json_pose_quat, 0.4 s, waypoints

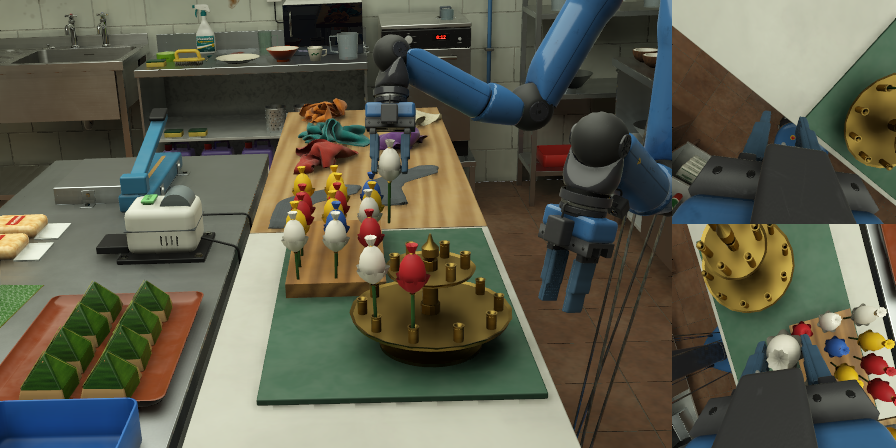R 550 -16 265, 5 43 -90, 99 -10 1, 47. L 333 502 218, 21 12 -97, 50 -87 0, 38. Base. Camera 606 1625 738, 3 -94 -34, -100 -2 -4
{"right": {"position": [0.550, -0.016, 0.265], "rotation": [0.144, -0.725, -0.653, -0.166], "gripper": 0.047}, "left": {"position": [0.333, 0.502, 0.218], "rotation": [0.031, -0.959, -0.256, -0.119], "gripper": 0.038}, "base": [0.000, 0.000, 0.000]}

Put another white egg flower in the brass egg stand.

{"right": {"position": [0.481, 0.108, 0.302], "rotation": [0.152, -0.714, -0.662, -0.169], "gripper": 0.041}}
